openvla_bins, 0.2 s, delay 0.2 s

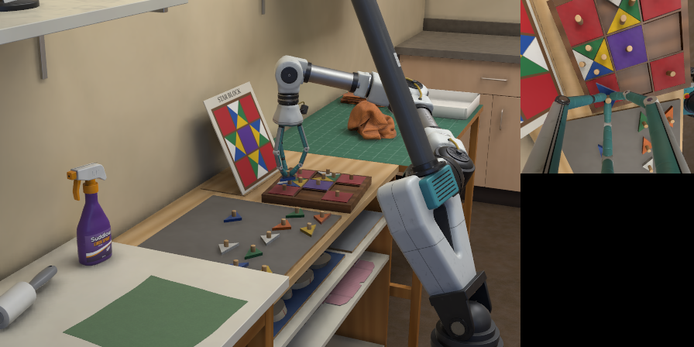R 78 -5 2358, 0 95 32, 39 29 -87, 7, tips 0 -8 199, 9 6 199, -9 6 198. Base. Camera 1590, 0 -95 -32

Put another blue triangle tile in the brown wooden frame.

149 119 156 128 130 129 0 128 128 128 128 128 128 128 128 128 128 128 128
